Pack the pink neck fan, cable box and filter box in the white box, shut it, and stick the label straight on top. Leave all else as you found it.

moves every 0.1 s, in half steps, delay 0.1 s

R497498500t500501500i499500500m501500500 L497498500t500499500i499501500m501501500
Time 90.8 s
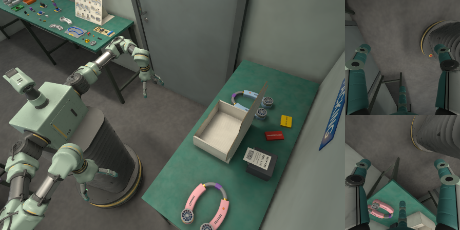C553 R396708328500600500530500595142t500418647i571541647m429541647e353671277 L441731483500600500470500405142t500582647i571459647m429459647e397686536

Rt500509500i492496500m508496500 L495496496500496500500t500491500i492505500m508505500
Rt500512500i490494500m510494500 L494492492500490500500t500488500i490506500m510506500
Rt500511500i491494500m509494500 L490488484500480500500t500489500i490505500m510505500
Rt500508499i491495499m509495499 L489484477500470500500t500492500i490505500m510505500
Rt500506500i491495500m509495500 L485482471500462500500t500494500i490505500m510505500
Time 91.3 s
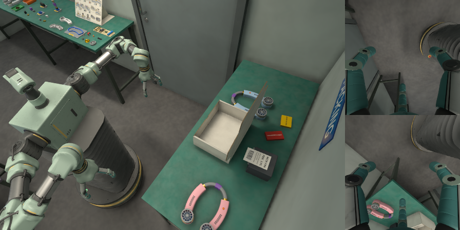C553 R396708328500600500530500595124t500430647i561535647m439535647e353671277 L440730482500600500475500403125t500570647i561465647m439465647e398686535

Rt500505500i491495500m509495500 L484480467500458500500t500495500i491506500m509506500
Rt500506500i490494500m510494500 L484478467500454500500t500495500i497502500m503502500
Rt500507500i490494500m510494500 L482478466500454500500t500493500i496502500m504502500
Rt500508500i492495500m508495500 L484478467500454500500t500492500i497502500m503502500
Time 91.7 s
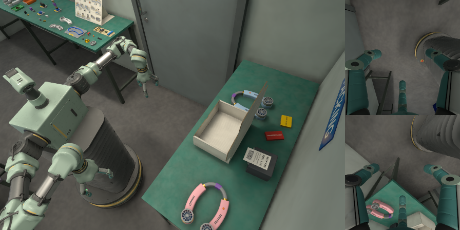C553 R396708328500600500530500595103t500437647i550529647m450529647e353671277 L438727476500600500498500400104t500563647i551471647m449471647e400686533

Rt500508500i496498500m504498500 L482478466500454500500t500499500i492505500m508505500
Rt500508500i497499500m503499500 L484478467500454500500t500486500i476514497m524514497
Rt500497500i498499500m502499500 L482478466500454500500t500498500i500500499m500500499
Rt500507499i485491497m515491497 L482478466500454500500i506496500m494496500
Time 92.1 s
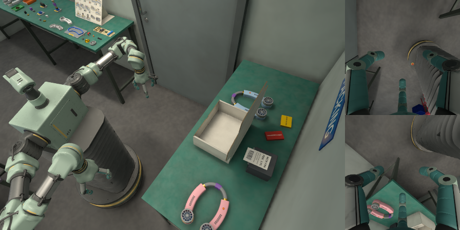C553 R396708328500600500530500595084t500448647i542525647m458525647e353671277 L435724470500600500529500404074t500551647i536479646m464479646e405685530

Rt500504500i500499500m500499500 L482478466500454500500i512493501m488493501
L484478467500454500500
Rt500501500i507504501m493504501 L484480467500454500500
L484480467500454500500
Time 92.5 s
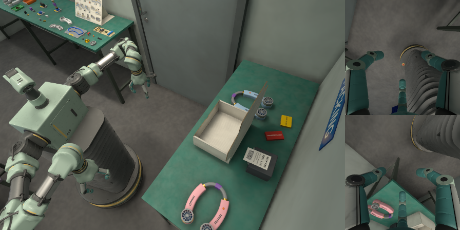C553 R396708328500600500530500595077t500452647i540523647m460523647e353671277 L433720464500600500554500416093t500555647i547473647m453473647e409684526

L482480466500454500500
L482478466500456500500
L482478466500454500500
L484478467500454500500
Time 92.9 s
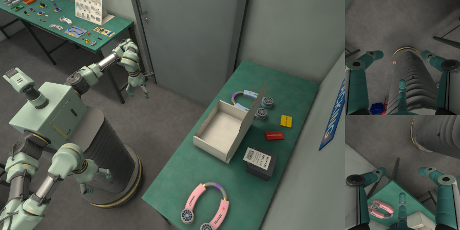C553 R396708328500600500530500595079t500452646i541524647m459524647e353671277 L430718459500600500572500431094t500555647i547473647m453473647e412683522

L484480467500454500500
L484480467500456500500e525492469
L485482468500460500500e521488473
L487482475500466500500e516486479
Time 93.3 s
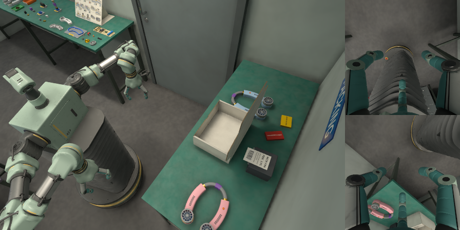C553 R396708328500600500530500595080t500452646i541524647m459524647e353671277 L428714453500600500590500456094t500555647i547473647m453473647e418682516

L489486482500474500500e512490484
L494490489500484500500e506490490
Le504494493
hold
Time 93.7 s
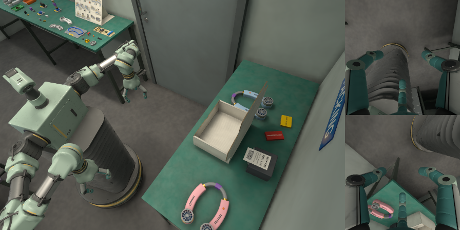C553 R396708328500600500530500595080t500452646i541524647m459524647e353671277 L426712450500600500595500469094t500555647i547473647m453473647e419680514

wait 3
R497496500 L496496502
hold
L494496500
hold
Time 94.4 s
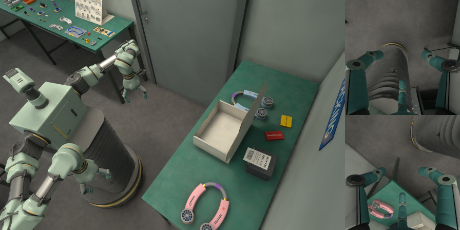C553 R396708328500600500530500595080t500452646i541524647m459524647e353671277 L426712450500600500595500469094t500555647i547473647m453473647e419680514

R497498500
hold
hold
B502502499
B506507497
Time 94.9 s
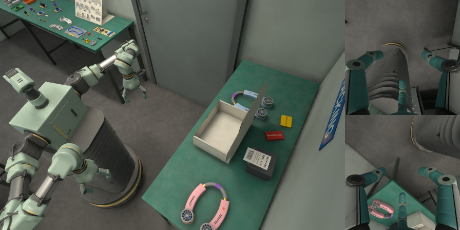C553 R396708328500600500530500595080t500452646i541524647m459524647e353671277 L426712450500600500595500469094t500555647i547473647m453473647e419680514

B512514493
B518521489
B524528485
L503500505 B529535483
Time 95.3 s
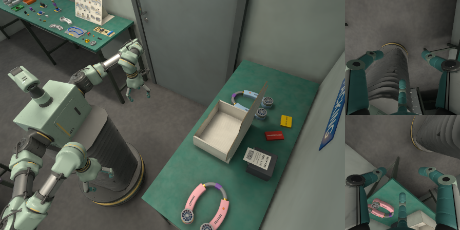C553 R400708330500600500532500595080t500452646i541524647m459524647e356671280 L433712451500600501594500467094t500555647i547473647m453473647e426680515

B535540480
B539545477
B543549474
B546553473
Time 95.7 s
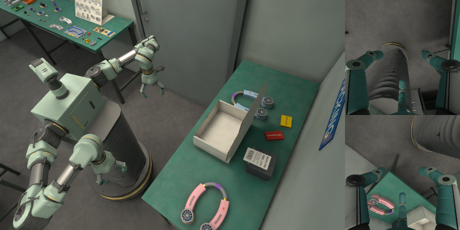C553 R416708338500600500539500592080t500452646i541524647m459524647e369671291 L457712456500600500592500461094t500555647i547473647m453473647e456680521

B549555472
B550556471
B551557470
B550557471
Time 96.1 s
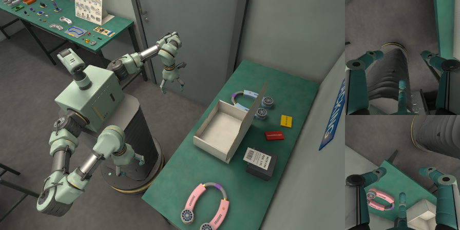C553 R436708346500600500546500589080t500452646i541524647m459524647e385671302 L487712460500600500589500454094t500555647i547473647m453473647e490680524

B549556471
B547554472
B545551474
R496498499 B541547476
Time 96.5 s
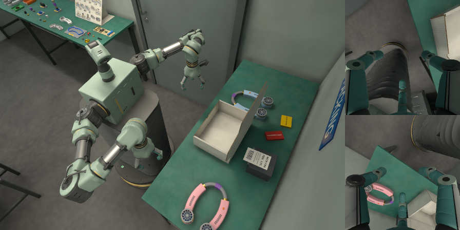C553 R456708352500600500553500585080t500452646i541524647m459524647e401671312 L515712462500600500585500447094t500555647i547473647m453473647e524680526

B537542478
B532537481
B527532484
B521525488
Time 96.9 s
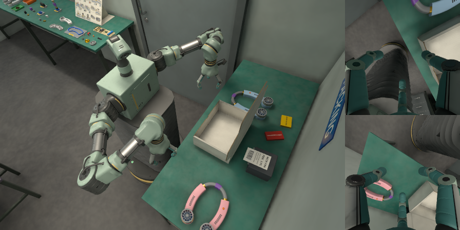C553 R468708354500600500557500582080t500452646i541524647m459524647e411671317 L533712462500600500582501443094t500555647i547473647m453473647e543680525

B515518491
B509510495
hold
hold
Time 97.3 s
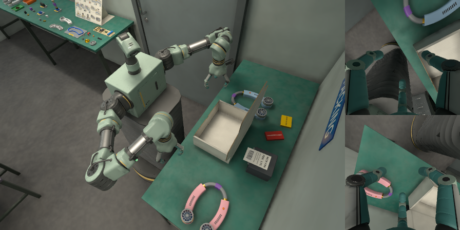C553 R474708356500600500559500581080t500452646i541524647m459524647e417671320 L542712461500600500581500441094t500555647i547473647m453473647e554680524

hold
hold
hold
R504502495500494500500
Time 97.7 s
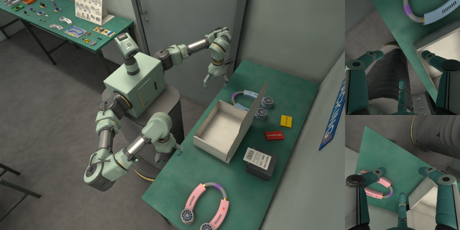C553 R474708355500600500559500581080t500452646i541524647m459524647e417671320 L541712461500600500581500441094t500555647i547473647m453473647e554680524

R506508490500486500500
R510514480501474498500
R514520472501466498500
R518524465501460498500
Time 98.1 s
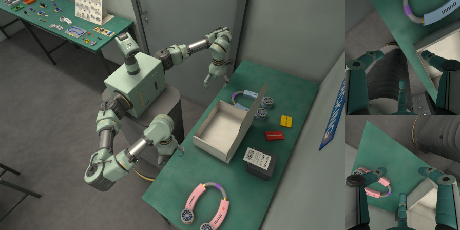C553 R475710353500600501551499586080t500452646i541524647m459524647e417671320 L541712461500600500581500441094t500555647i547473647m453473647e555680524

R519526463501456498500
R522528463501454498500
R522528463501454498500
R522528463501454498500
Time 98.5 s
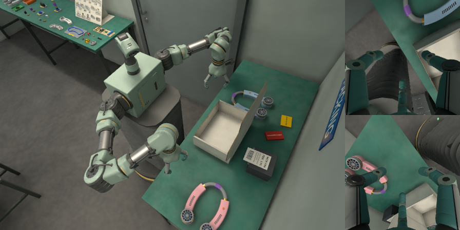C553 R479715346500600502524498597080t500452646i541524647m459524647e416673319 L541712461500600500581500441094t500555647i547473647m453473647e555680524

R522528463501454498500
R522528463501454498500
R522528463500454500500
R522528463500454500500
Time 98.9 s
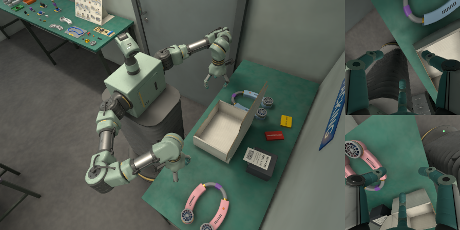C553 R484721339500600503497497600080t500452646i541524647m459524647e417675319 L541712461500600500581500441094t500555647i547473647m453473647e555680524

R522528463502454501500
R522528463503454500500
R522528463503454500500
R522528463501454498500
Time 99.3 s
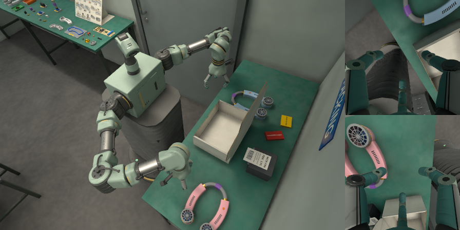C553 R488726333498600505470495595080t500452646i541524647m459524647e419676320 L541712461500600500581500441094t500555647i547473647m453473647e555680524

R522528463500454500500
R522528463500454500500
R523528462500454500500
R522528463502454501500
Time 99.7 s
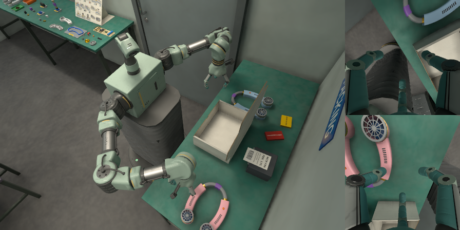C553 R492731326497600505445494583080t500452646i541524647m459524647e423677320 L541712461500600500581500441094t500555647i547473647m453473647e555680524

R522526463502456501500
R519524466502458501500
R519522469500462500500
R514518475500470500500
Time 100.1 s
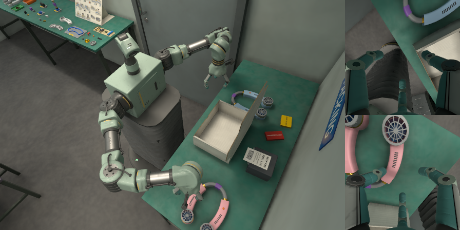C553 R495736321495600505428493569080t500452646i541524647m459524647e427677321 L541712461500600500581500441094t500555647i547473647m453473647e555680524

R510512482500478500500
R504506490500488500500
hold
R497498500498498499500
